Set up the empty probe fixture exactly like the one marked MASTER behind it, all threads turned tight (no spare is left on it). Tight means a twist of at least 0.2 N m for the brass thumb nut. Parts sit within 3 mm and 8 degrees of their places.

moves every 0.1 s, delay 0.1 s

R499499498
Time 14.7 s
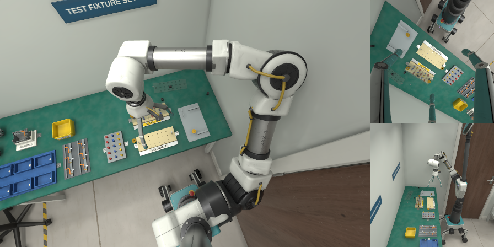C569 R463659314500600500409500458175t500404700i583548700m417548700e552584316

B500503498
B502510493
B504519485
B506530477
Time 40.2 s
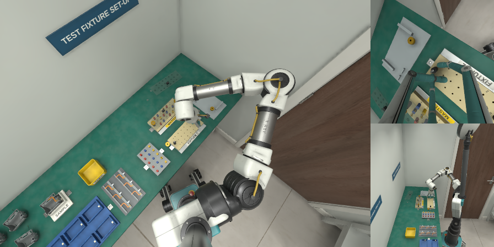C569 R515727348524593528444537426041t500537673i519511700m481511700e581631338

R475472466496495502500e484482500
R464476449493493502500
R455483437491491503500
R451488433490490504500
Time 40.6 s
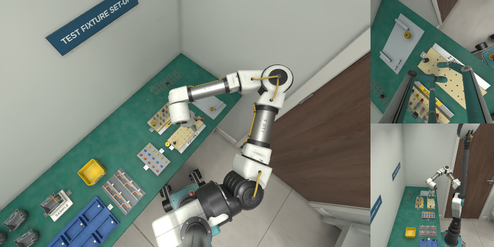C569 R505719334520595524448531420041t500537673i519511700m481511700e571625339

R451491431489489505500e451494507
R451492430489488505500
R451491430489487506500
R451491431489487507500
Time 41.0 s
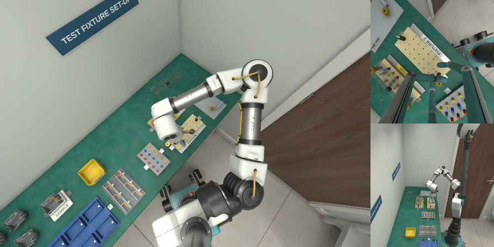C569 R488716310513598515458519411041t500537673i519511700m481511700e553622342

R451492431489488507500
R451493431490489506500e443499497
R451496432491490506500
R454501435493491506500
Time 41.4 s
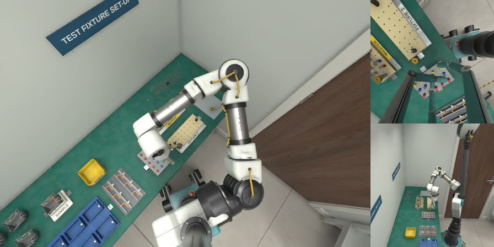C569 R471714287504600504470506405041t500537673i519511700m481511700e532622340

R466513451495493505500
R480523471497496503500
R492521488
R498512496
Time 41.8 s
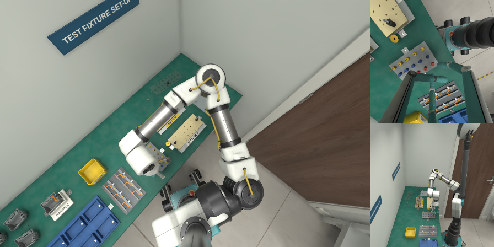C569 R463720275501600500476500403041t500537673i519511700m481511700e519625339

hold
hold
R500500499
hold
hold
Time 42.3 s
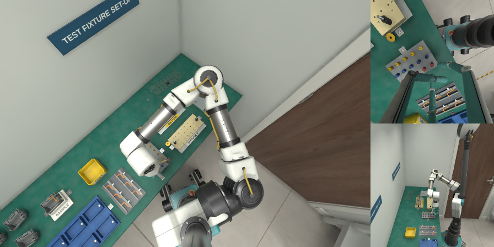C569 R462721274500600500476500403041t500537673i519511700m481511700e518626339

hold
hold
R499500499
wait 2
Rt500451525i495497500m505497500
hold
Rt500458518
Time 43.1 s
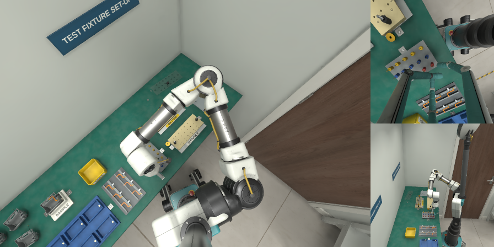C569 R462722274500600500476500403012t500497695i515509700m485509700e518626339

hold
R500504498
R499514498t500499500
R499521498
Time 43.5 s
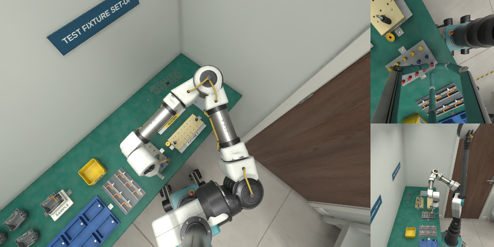C569 R462723274500600500476500403020t500483700i514508700m486508700e518627339

R499524499
R499518499
hold
hold
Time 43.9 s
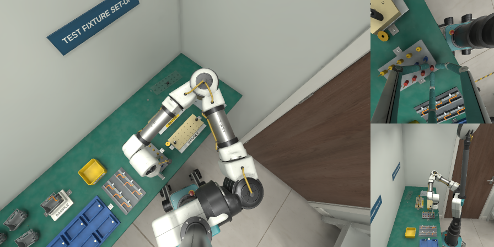C569 R462730274500600500476500403020t500483699i514508700m486508700e516631339

hold
R500500499
hold
Rt500503500i497498500m503498500
Rt500505500i496497500m504497500
hold
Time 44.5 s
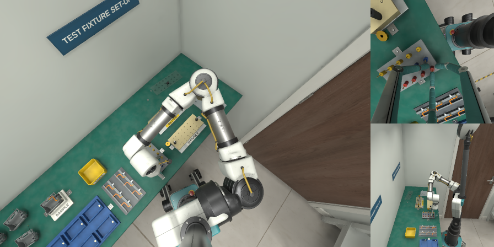C569 R462730274500600500476500403014t500486699i511507700m489507700e516631339

Rt500503499i494497498m505497498
R500497499t500508497i489494495m510494496
R499490499t500506498i492495497m508496497
R500480500t500506498i492495497m508496497
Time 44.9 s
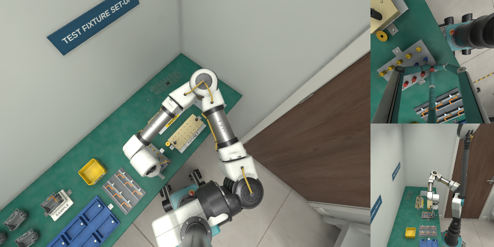C569 R462729274500600500476500403008t500489699i509505699m491505699e516631339

R505466507t500507498i491494497m509495497
R513457518i490494496
R525462537
R536474554
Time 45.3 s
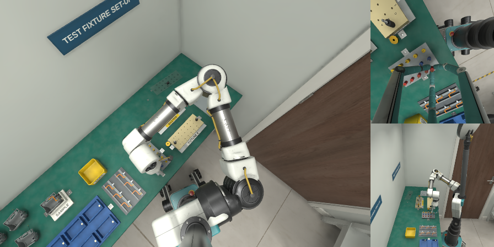C569 R467716282500600500476500403007t500489699i509505699m491505699e527625341

R544487565e594507512
R548495570t500506498i492494497m508495497
R549498570
R548500570t500505498i492495497
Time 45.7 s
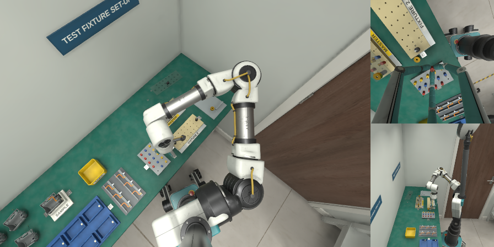C569 R481714302499600499476499403007t500489699i509505699m491505699e559629344

R546507568m507496497
R543515563
R532525546t500506499m508495497e546521489
R519530528t500507498i490494496m509494496
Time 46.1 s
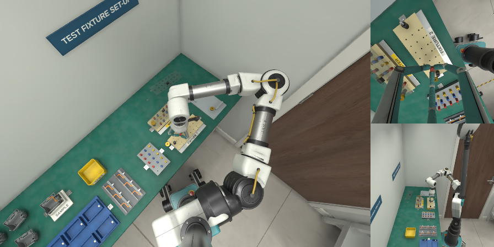C569 R495719324499600499476499403008t500489699i509505699m491505699e582637339

R507523511t500508498m510494496
Rt500507498i491494497m509495497
R500503499t500506498i492495497m508496497
Rt500505498i493495497m507496497
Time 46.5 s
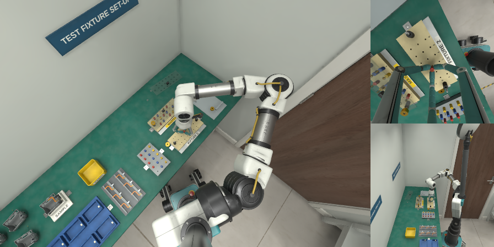C569 R497724327500600500476500403007t500489699i509505699m492505699e584639339

Rt500504499i494496498m505497498
R499499499i495496498
hold
Rt500504499
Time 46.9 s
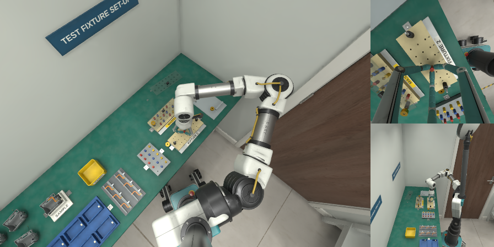C569 R497724327500600500476500403008t500489699i509505700m491505699e584639339

R499498499i495497498m504497499
Rt500503499
Ri496497498m503498499
hold
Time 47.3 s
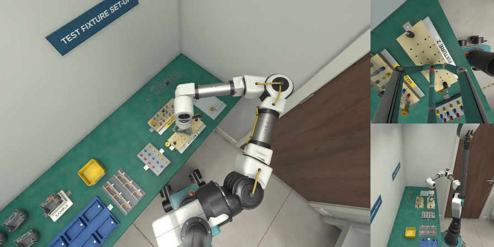C569 R497724327500600500476500403008t500488699i509505699m491504699e584639339

Rt500503499i497498499
hold
hold
R499501498
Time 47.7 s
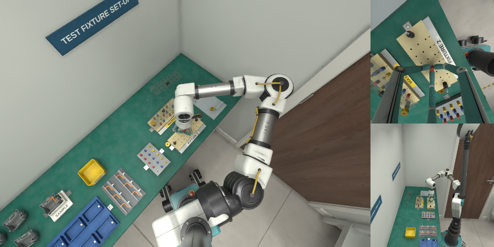C569 R497724327500600500476500403009t500488699i509505700m491505699e584639339

R499503497
R499506497
R499507498
R500509499
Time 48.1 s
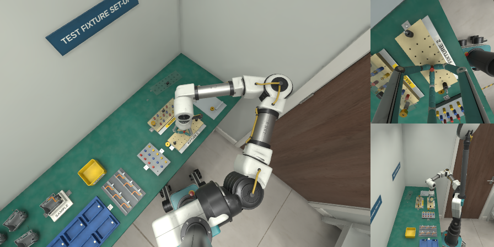C569 R497726326500600500476500403009t500488699i509505700m491505699e583640339

R500510499
R500508499
hold
hold
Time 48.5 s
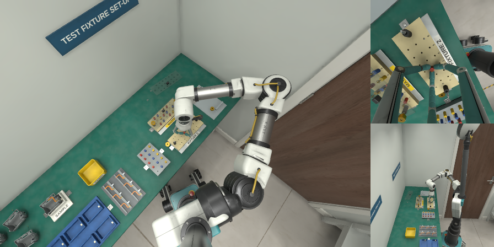C569 R497729327500600500476500403008t500488699i509505700m491505699e583641340

hold
Rt500502499i498498499m501499499
Rt500500501i500500501m500500501
Rt500499500i501501500m499500500
Rt500498500i502501500m499501500
Rt500498500i503502500m498501500
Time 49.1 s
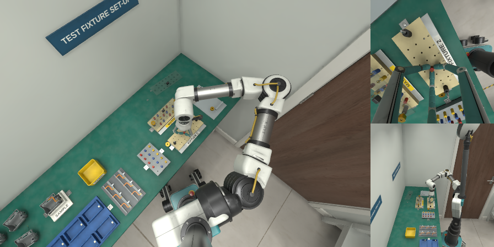C569 R497729327500600500476500403011t500487699i510505699m490505699e583641340

Rt500497500i503502500m497502500
Rt500496500i504502500m496502500
Rt500496500m496502500
Ri503502501
hold
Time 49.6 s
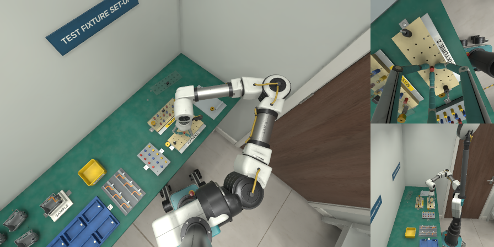C569 R497729327500600500476500403019t500483699i513507699m486507699e583641339

R500493498
R500481499m499501501
R495468491t500503499i496498498m504498499
R486460478t500507498i490494496m510495497e487480501
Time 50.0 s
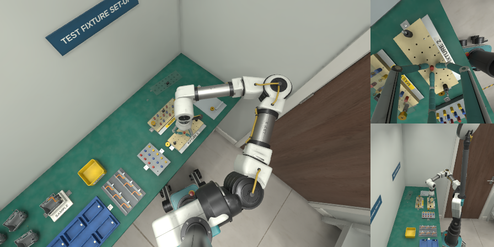C569 R496723325500600500476500403016t500484699i512507699m488507699e583639339

R474465460t500501500i500501500m500501500e469475506
R464477445t500498501
R458489435i506503502
R455497431
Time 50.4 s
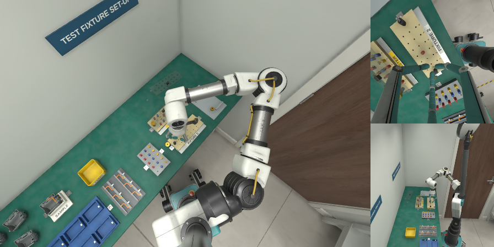C569 R486715311500600501476501403019t500484699i513508699m487508699e568631342

R455501431i501500500
R455504431e415488499
R460513437e421494495
R468527448
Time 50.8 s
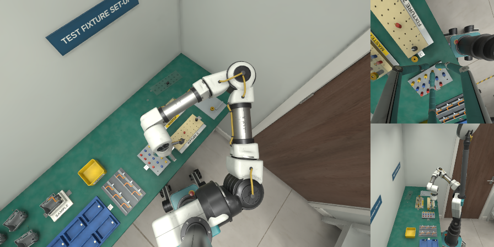C569 R472717288501600501476501403019t500484699i514508699m486508699e538626343

R479535465
R490535481
R496525493499501501500
hold
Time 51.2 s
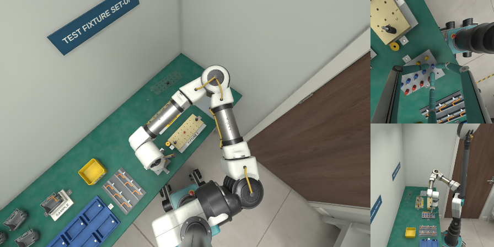C569 R467729280500600500476500403019t500484699i514508699m486508699e525632343

hold
hold
hold
Rt500504500i496498500m504497500
hold
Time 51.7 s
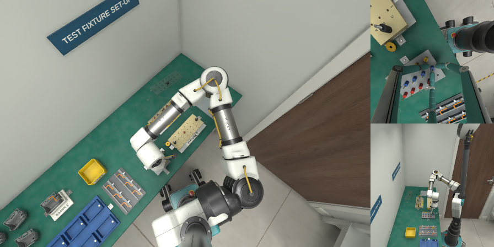C569 R467730280500600500475499403018t500485699i514508699m487508699e525633343

Rt500504500i496498500
Rt500503499i496498498m504498498
Rt500509497i488493495m512493495
Rt500510497i487492495m513493495
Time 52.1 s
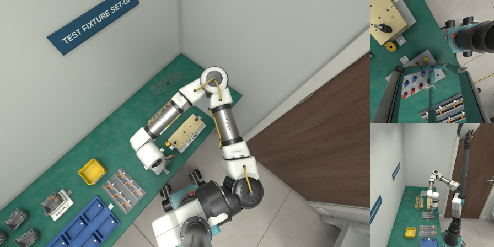C569 R467730280500600500475499403008t500489699i509506698m491505698e525633343

R500495498t500509497i488493496
R499488498m510494496
R501477502t500508497i490494496
R504467508t500507498m509495497
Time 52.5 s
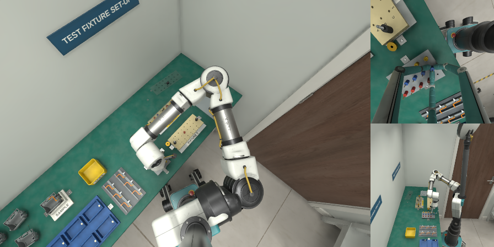C569 R467727280500600500475500403007t500490698i509505699m492505698e526631342

R510464523i491494497m508495497
R518466539t500506498
R525475554i492495497
R529484563m508496497
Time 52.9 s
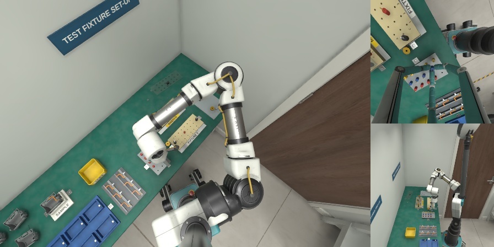C569 R472716292500600499475499403007t500489699i509505699m492505699e543628344

R531493567501499499500t500506498m507496497e572509500
R531497568
R530504565i493495497
R527512560
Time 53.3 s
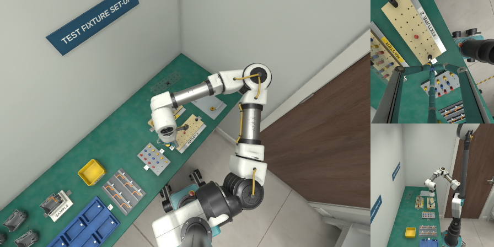C569 R482713314500600499476499403008t500489699i509505699m492505699e566630342

R521522546i492495497
R513529527
R505526510
R500516501501500500500
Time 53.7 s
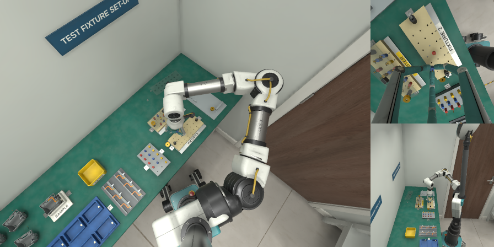C569 R488723326500600500476500403008t500489699i509505699m492505699e574637342

Ri492494496m508495497
Ri491494496
Rt500507498
Rm509495496
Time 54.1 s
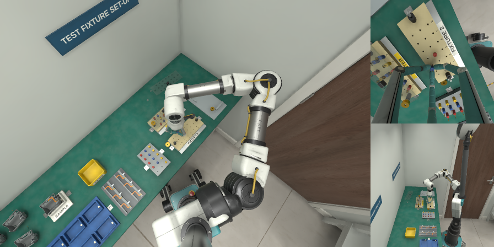C569 R488724326500600500476500403007t500489699i509505699m492504699e573638342

R500499499t500508497
R501501498
R501503498m509495497
R501505498i489493495m510494496
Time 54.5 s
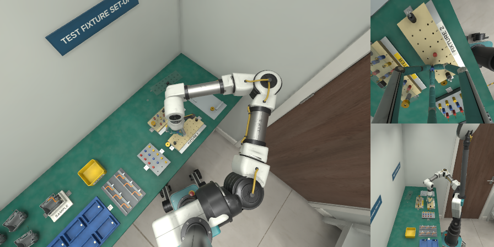C569 R488724326500600500476500403007t500490698i509505699m492505698e574638342

R500506499t500508497
R500509499
R500510499t500509497i489492495m511493496
R500508499i488492495m512493495
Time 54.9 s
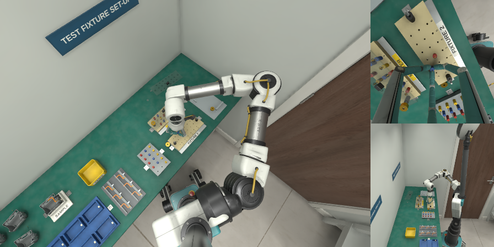C569 R488727326500600500476500403007t500490698i509505699m492504698e574640342

Rt500510497e501499499
hold
Rt500509497
hold
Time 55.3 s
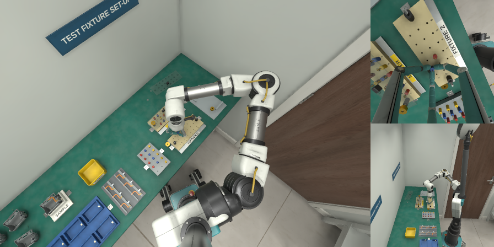C569 R488729326500600500476500403007t500490699i509505699m492504698e573640343

Ri489493495m511493496
Rt500504499i494496498m505497498
Rt500500501i500500501m501500500
Rt500499500i501500500m499501500
Rt500499500i501501500m499501500
Rt500498499i502501499m498501500
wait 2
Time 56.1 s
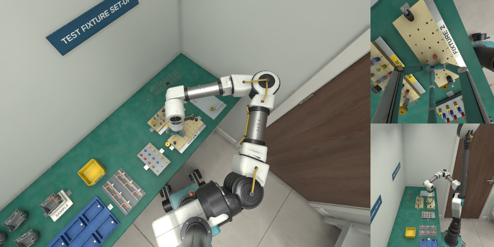C569 R488729326500600500476500403013t500486698i512507698m489506699e573640343

Rt500498500i502501500m498501500
R499491499t500498501i502501501m497502501
R499479499
R497464493t500499501
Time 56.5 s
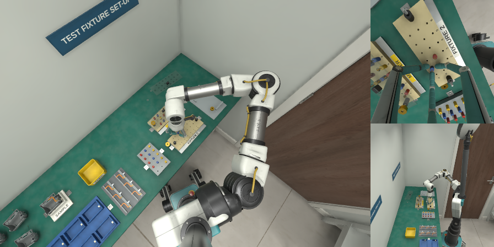C569 R488727326500600500476500403018t500484699i514508699m487508700e574639342

R493454482
R486460463
R477480444
R472500429e445486507
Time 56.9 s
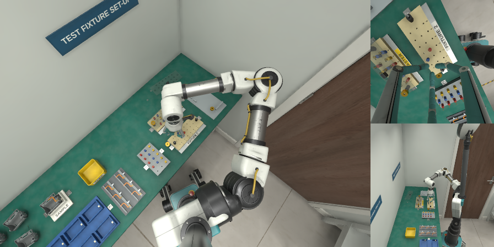C569 R484714317500600501476501403019t500484700i514508699m486508700e568632342

R469512423e433491507
R471519426e429496504
R475527434e431503501
R482532451
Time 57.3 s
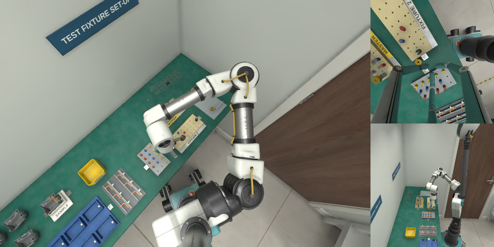C569 R475720293501600501476501403019t500484700i514508699m486508700e543629344

R490532471
R496524488
R500514497
hold
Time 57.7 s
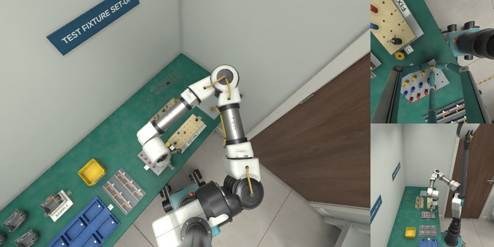C569 R473729286500600500476500403019t500484700i514508699m486508700e534633344

R500501499
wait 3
Rt500503500i498499500m503498500
Rt500505500i496498500m504498500
Rt500504499i496497499m505497499
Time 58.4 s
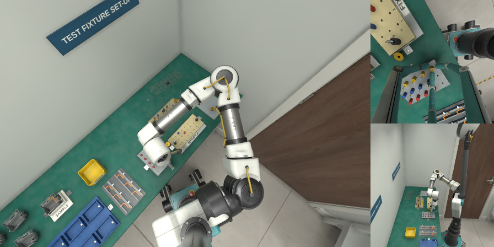C569 R473730286500600500476500403016t500486700i513507699m488507700e534633344

Rt500512496i485492495m515491494
R500497499t500502499i498499499m503498499
R500491499t500506499i493496498m507496498
R500482500t500508497i490494496m510494496
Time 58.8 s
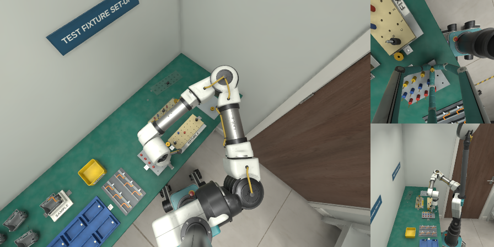C569 R473729286500600500476500403009t500489699i510506699m491505699e535633344

R503469506
R508460516t500506498i492495497m509495497
R516460534i493495497m508495497
R524466550i492495497
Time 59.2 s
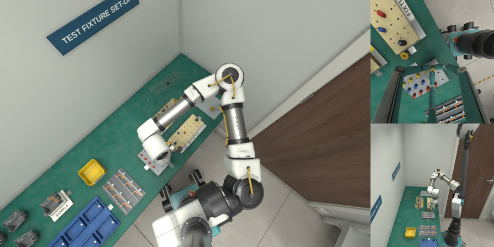C569 R475719289500600500476500403007t500490699i509505699m491505699e544628344

R531478563e579506497
R534488568i493496497e577510493
R535496570500501500500t500505498m507496497
R534501570
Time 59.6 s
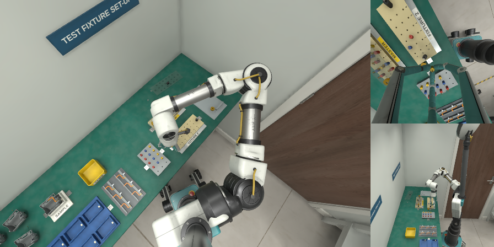C569 R484712310499600500476499403008t500490699i509505699m491505699e569630342

R533512566
R529523559t500506498i492496497m508495497
R521531541t500507498i491495496m509494496
R511532523t500508498i490494496m510494496
